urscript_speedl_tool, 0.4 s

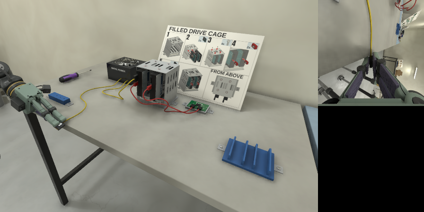R -323 358 477, 80 50 -34, 45 -87 -22, 8. Base. Camera 368, 2 51 86, 100 -4 0

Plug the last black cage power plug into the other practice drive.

speedl(in_tool([-0.004, 0.042, -0.026, 0.00, 0.00, 0.00]), a=5)
rq_move(241)
set_base([0.000, 0.000, 0.000])
